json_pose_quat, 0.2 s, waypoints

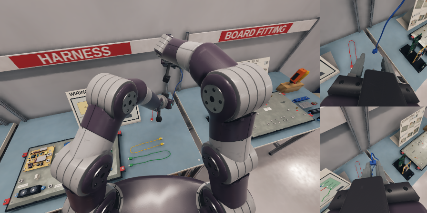R 589 -91 474, 66 -29 -70, -26 -95 15, 17. L 546 -55 265, 66 -33 -67, -45 -89 0, 50. Base. Camera 21 -1 828, 65 -1 -76, -1 -100 0
{"right": {"position": [0.589, -0.091, 0.474], "rotation": [0.121, 0.916, -0.092, 0.370], "gripper": 0.017}, "left": {"position": [0.546, -0.055, 0.265], "rotation": [0.093, 0.889, -0.210, 0.395], "gripper": 0.050}, "base": [0.000, 0.000, 0.000]}

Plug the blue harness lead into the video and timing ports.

{"right": {"gripper": 0.000}, "left": {"position": [0.545, -0.054, 0.265], "rotation": [0.092, 0.890, -0.206, 0.397]}, "base": [0.000, 0.000, 0.001]}
